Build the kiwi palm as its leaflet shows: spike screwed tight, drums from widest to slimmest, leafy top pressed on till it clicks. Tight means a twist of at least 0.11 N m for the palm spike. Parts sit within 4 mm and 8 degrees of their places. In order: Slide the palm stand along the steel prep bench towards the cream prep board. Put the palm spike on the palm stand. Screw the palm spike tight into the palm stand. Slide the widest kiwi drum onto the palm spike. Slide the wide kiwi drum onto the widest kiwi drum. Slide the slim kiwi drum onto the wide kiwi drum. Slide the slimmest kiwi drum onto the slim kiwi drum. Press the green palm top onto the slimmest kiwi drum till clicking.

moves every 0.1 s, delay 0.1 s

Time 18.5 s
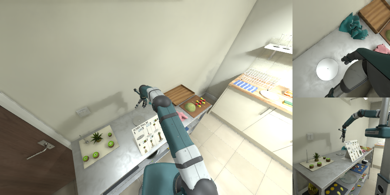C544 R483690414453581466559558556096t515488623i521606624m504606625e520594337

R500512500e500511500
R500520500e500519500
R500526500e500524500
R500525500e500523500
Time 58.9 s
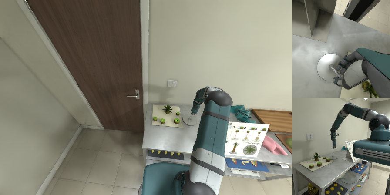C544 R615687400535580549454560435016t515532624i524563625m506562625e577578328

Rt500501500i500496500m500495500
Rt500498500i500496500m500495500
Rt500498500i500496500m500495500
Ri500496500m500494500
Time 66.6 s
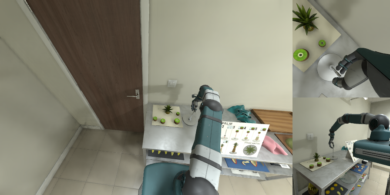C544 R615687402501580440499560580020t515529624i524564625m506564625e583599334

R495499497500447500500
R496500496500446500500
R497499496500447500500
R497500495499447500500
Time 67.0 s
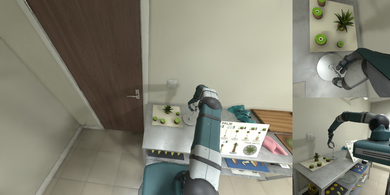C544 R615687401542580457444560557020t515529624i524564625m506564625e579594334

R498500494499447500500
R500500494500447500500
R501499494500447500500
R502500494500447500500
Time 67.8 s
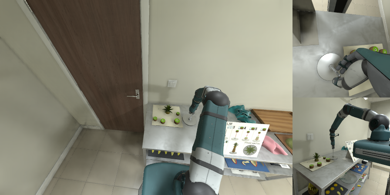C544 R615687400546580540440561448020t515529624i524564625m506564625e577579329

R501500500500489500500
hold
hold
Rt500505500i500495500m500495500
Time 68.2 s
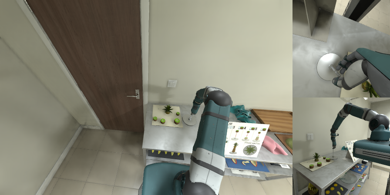C544 R615687400535580549454560435020t515529624i524564625m506564625e577578328

hold
Rt500505500i500494500m500495500
Rt500505500i500494500m500495500
Rt500499500i500494500m500495500
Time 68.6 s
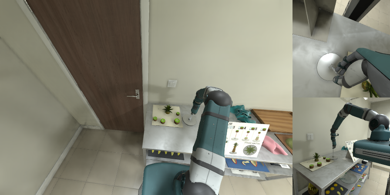C544 R615687400535580549454560435011t515533625i524559626m506559625e577578328

Ri500494500m500495500
Ri500495500m500494500
Rt501507499i499498499m500498499
Rt501515496i498495497m500496497
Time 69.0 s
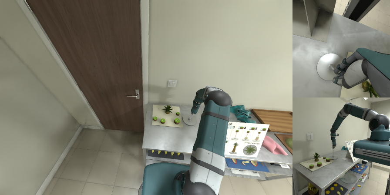C544 R615687400535580549454560435006t515532625i524553626m506553626e577578328

Rt502521493i497492495m499494495
R500500500500502500500t501515495i499496497m499496497
R498500500500514500500t502515495
R496500500500528500500t502515495i499496498m500496498
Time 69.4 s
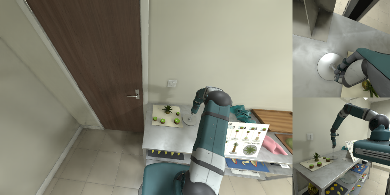C544 R615687400535580549453560435000t515537624i523550625m506552624e577578328

R495500501500541500500t502516494i498495498m500495498
R495500502500549500500t503517494
R495501503500553500500i498493497m500496498
R496501504500554500500m500496498
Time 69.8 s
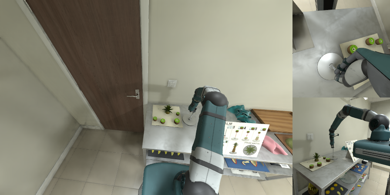C544 R615687400557580520424560475000t514539623i523550624m505550623e576582330

R497501505500554500500
R498501505500554500500
R499501506500554500500
R500501506500553500500
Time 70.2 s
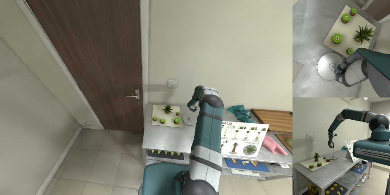C544 R615687401557580480425560527000t514539623i523550624m506549623e577589333

R501500505500554500500
R502501505500554500500
R503501505500554500500
R504501504500554500500
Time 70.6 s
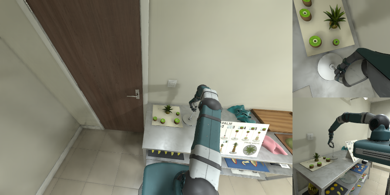C544 R615687401527580446464560571000t514539623i523550624m506549623e580597335

R505501502501554500500
R505501502501554500500
R505500501500554500500
R506500500500554500500
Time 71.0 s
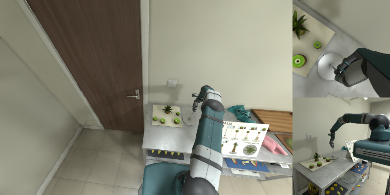C544 R615687401477580444530560574000t514539623i523549624m506549623e584598334

R506501499500554500500
R505500498500554500500
R505500497500554500500
R504500496500554500500
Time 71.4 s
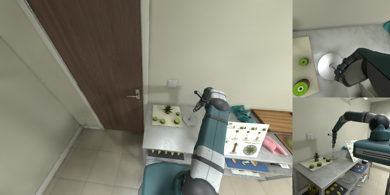C544 R616687401447580470570560539000t514539623i523549624m506549623e586593331

R503500495500554500500
R503500494500554500500
R502500494500554500500
R501501494500554500500
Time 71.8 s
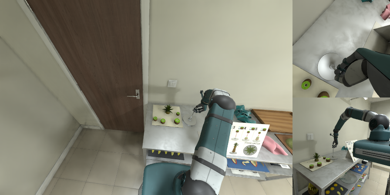C544 R616687401444580521575560473000t514539623i523549624m506549623e585584328

R499501494500554500500
R498500494500554501500
R497500494499554501500
R496500495499553501500
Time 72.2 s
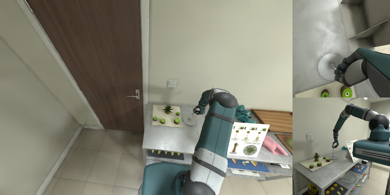C544 R616687400473580554536560429000t514539623i523549624m506549623e582579326

R495501496500551501500
R496501497500545500500
R497501496499528500500
hold
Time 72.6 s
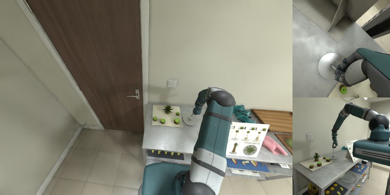C544 R616687400512579560484561422000t513540623i523549624m506549622e579577326

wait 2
Rt503514495i499495498m500498499
R499501497500501500500t503505498i500503500m501505501
Rt502494500i502512501m501513502
Rt502490501i501513501m501515503
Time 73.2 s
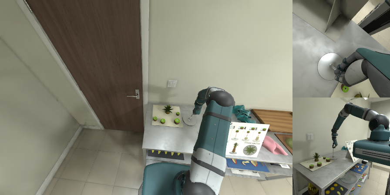C544 R616687400515580559481561423000t513539623i523550624m506550622e579577327

Rt501489501i501514501m500515503
Rt501493501i500507501m500507502
Rt500498500i500502500m500501500
Rt500501500
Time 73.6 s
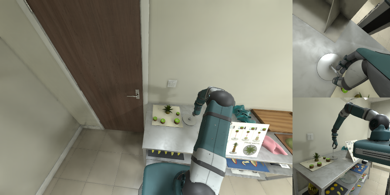C544 R616687400515580559480560423022t515528624i524565625m506566625e579577327

R501500500500492500500
R503500499500479500500m500499500
R505500500500465500500
R505500501500455500500
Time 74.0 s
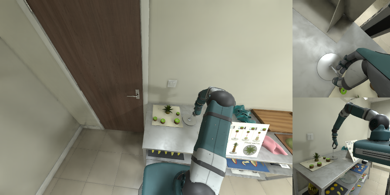C544 R616687400507580560491560421021t515529624i524565625m507565625e579577327

R506500502500449500500
R505500503500447500500
R504500504500446500500
R504500504500447500500
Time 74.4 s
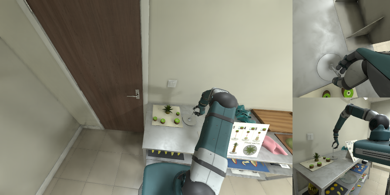C544 R616687400472580553537560429020t515529624i524565625m506564625e583579326

R503500505500447500500
R501499506501446500500
R500500506501446500500
R499500506500447500500
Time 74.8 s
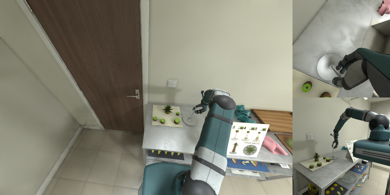C544 R616687401441580514578560482020t515529624i524565625m506564625e585585328

R498500506500447500500
R497500505500447500500
R496500504500447500500
R496500504500447500500
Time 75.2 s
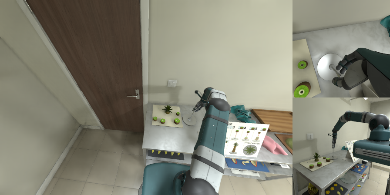C544 R616687401445580474572560534020t515529624i524565625m506564625e586593331

R495500503501446500500
R494500502500447500500
R494500501500447500500
R494500499500447500500
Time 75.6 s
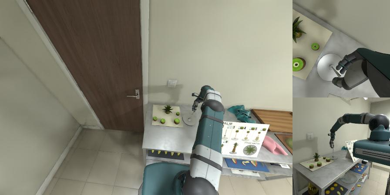C544 R615687402484580442521560577020t515529624i524565625m506564625e584599334

R494500498500446500500
R495500497500447500500
R496500497500447500500
R496500496500447500500
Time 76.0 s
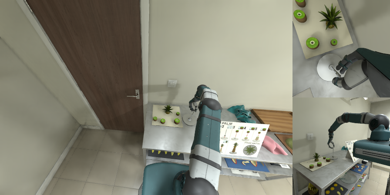C544 R615687401528580447463560571020t515529624i524565625m506564625e580596335

R497499495500447500500
R498499494500447500500
R499500494499447500500
R500500494499447500500
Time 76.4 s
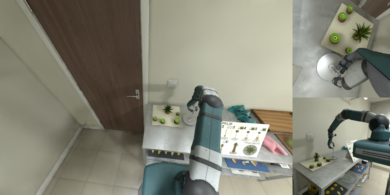C544 R615687401557580482424560525020t515529624i524565625m506564625e577589333

R501500494500447500500
R502499495500447500500
R503500495500448500500
R504500496500452500500
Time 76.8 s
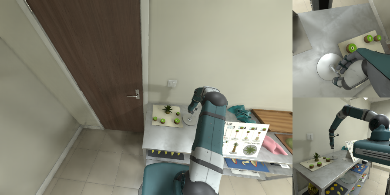C544 R615687400555580526428560466020t515529624i524565625m506564625e576581330

R503500497500464500500
R501500499499482500500
hold
R500500501500500500500
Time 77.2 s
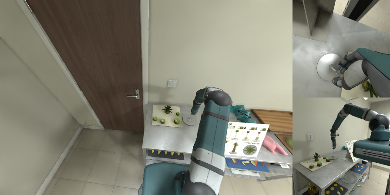C544 R615687400535580549454560435020t515529624i524565625m506564625e577578328

hold
hold
Rt500504500i500496500m500495500
hold
Rt500504500i500496500m500495500
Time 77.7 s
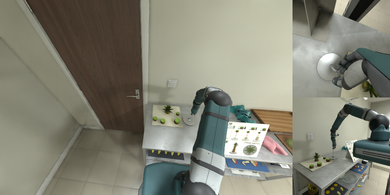C544 R615687400535580549454560435020t515529624i524564625m506564625e577578328

Rt500504500i500496500m500495500
Rt500504500i500496500m500495500
Rt500499500i500495500m500495500
Ri500495500m500494500
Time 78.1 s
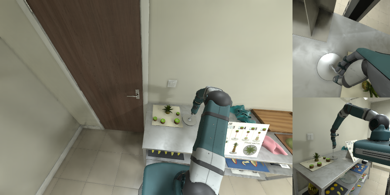C544 R615687400535580549454560435009t515534625i524558625m507557626e577578328

Ri500495500
Ri500495500
Rt500509498i499498499m499496498
Rt501516495i498496497m499494495
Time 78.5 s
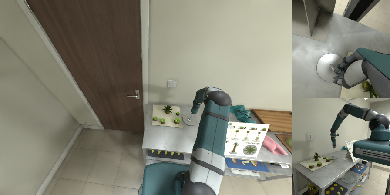C544 R615687400535580549454560435006t516532625i524553626m507553626e577578328

Rm499494496
R499500500500507500500t501514496i499495498m500495497
R497500500500521500500t501514495i499494498m500495498
R496500500500535500500t502515495i498493498
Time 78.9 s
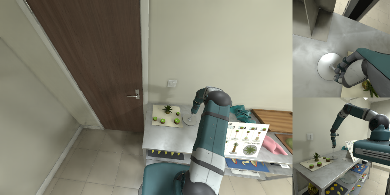C544 R615687400537580548452560437000t515537623i524552624m506548623e577579328

R495500501500545500500t502517494m500495498
R495500502500551500500i498494497
R495500503500554500500i498493497m499495498
R496500504500555500500
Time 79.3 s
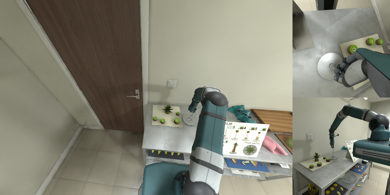C544 R615687400555580525427560467000t515538623i523551625m506547623e576582331

R498500505500554500500
R499501505500554500500
R500501506500554500500
R501501506500554500500
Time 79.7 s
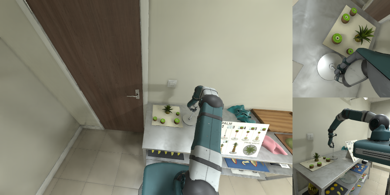C544 R615687401557580480425560527000t514539623i523549624m505546623e578590334

R502501505500554500500
R503501505500553500500
R503500504500553500500
R504501503501554500500
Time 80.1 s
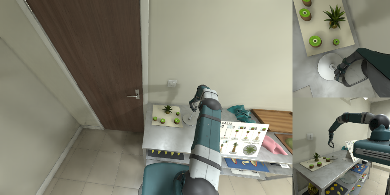C544 R615687401522580444471560574000t514539623i523549624m505545623e581598335

R505500502501554499500
R505500502500554500500t503517494m500496498
R506500501500554500500
R506501500500554500500
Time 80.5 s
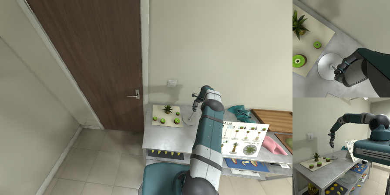C544 R616687401477580444530560574000t515539623i523549624m505545623e584598334

R505501498500554500500i499494498
R505500497500554500500
R504500497500554500500
R504500496500554500500t502518493m500495498
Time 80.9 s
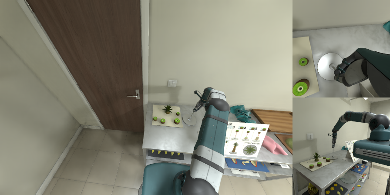C544 R616687401445580475573560532000t515539624i523548624m506545623e586592331

R503500495500554500500
R502500495500554500500
R500501495500554500500
R499501495500554500500i498494498
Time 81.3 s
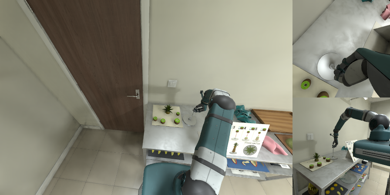C544 R616687401443580520575560473000t515539624i524548624m507545623e585584327

R499500495500554500500
R498500495500554500500
R497500495500554501500
R496500496500552501500
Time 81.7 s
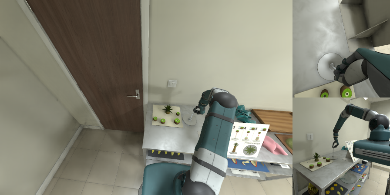C544 R616687400468580551543560433000t515539624i524548624m507545623e582578326

R496501497499549501500
R497501497499538501500
R499501497500519500500
hold
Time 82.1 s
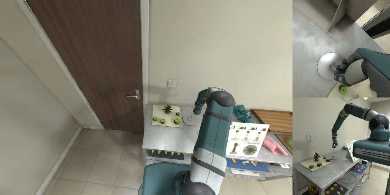C544 R616687400512580559485560422000t515539624i524548624m507545623e579577327

hold
Rt502519493m498495497
Rt501512496i499499499m499499499
Rt500500499i501509501m501511501
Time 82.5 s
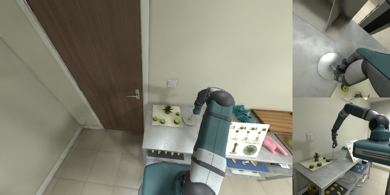C544 R616687400515579559481561423000t515539624i524548624m506545623e579577327

Rt500491500i500512500m501519502
Rt501490500i501515501
R500500497t501492500i501514500m500515502
Ri500507501m500505501
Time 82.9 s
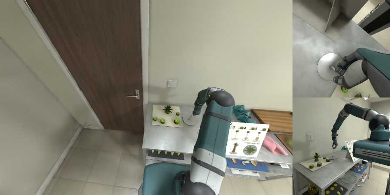C544 R616687400515580559481561423013t515532624i524559625m506561625e579577327

Rt500499500i499501500m500501500
R500500500499498500500m500498500
R502500500499487500500t500501501
R504500500500472500500i500499500
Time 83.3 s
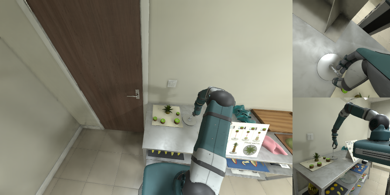C544 R616687400514580559482560422022t515528624i524565625m506565625e579577327

R505500501500459500500
R505500501500452500500
R505500502500448500500
R505500503500447500500
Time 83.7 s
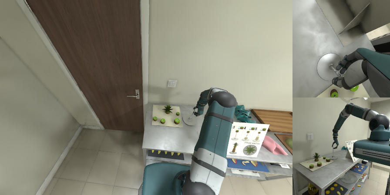C544 R616687400483580557523560423020t515529625i524564625m506564625e581578326

R504500505500446500500
R503500505501447500500
R502500506501447500500
R501500506500447500500
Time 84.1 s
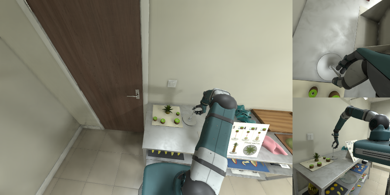C544 R616687401451580534565560454020t515529625i524564625m506564625e585583327

R500500506500446500500
R499500506501447500500
R497500505501447500500
R496500505500447500500
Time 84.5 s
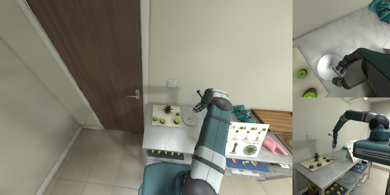C544 R616687401442580485577560519020t515529625i524564625m506564625e586590330

R496500504500446500500
R496500503500446500500
R495500502500447500500
R494500501500447500500
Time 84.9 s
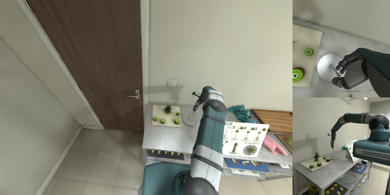C544 R616687402468580449542560568020t515529625i524564625m506564625e585598333

R494500500500447500500
R494500499500447500500
R494500498500447500500
R495499497500447500500
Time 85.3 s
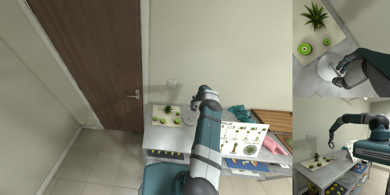C544 R615687402506580440492560579020t515529625i524564625m506564625e582598335

R496500496500447500500
R496500495500447500500
R497500494500446500500
R498499494500447500500
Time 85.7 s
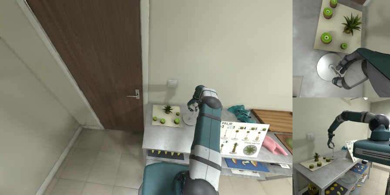C544 R615687401546580461439560552020t515529625i524564625m506564625e578592334

R500499494499447500500
R501500494499447500500
R502500495500447500500
R503500495500448500500
